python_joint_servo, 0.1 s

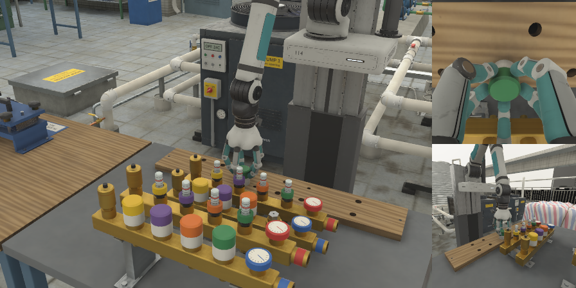R joints 10 49 112 0 19 -46, 517 -76 64, 0 0 -100, 80 59 0, 39, tips 0 -26 148, 26 -8 148, 16 22 148, -16 23 148, -26 -8 147. Torso joints 868. Base. Camera 1520 390 712, -78 -43 -45, -49 87 0
arm.servo_j([0.168, 0.861, 1.949, 0.005, 0.330, -0.810])
arm.gripper.move(0.039)
arm.move_thumb(0.000, -0.026, 0.148)
arm.move_index(0.026, -0.008, 0.148)
arm.move_middle(0.016, 0.022, 0.148)
arm.move_ring(-0.016, 0.023, 0.148)
arm.move_little(-0.026, -0.008, 0.147)
torso.move(0.868)
base.move(0.000, 0.000, 0.000)

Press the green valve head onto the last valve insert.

arm.servo_j([0.168, 0.862, 1.949, 0.005, 0.329, -0.810])
arm.gripper.move(0.022)
arm.move_thumb(0.000, -0.010, 0.139)
arm.move_index(0.006, -0.002, 0.137)
arm.move_middle(0.003, 0.003, 0.136)
arm.move_ring(-0.004, 0.005, 0.136)
arm.move_little(-0.006, -0.002, 0.136)
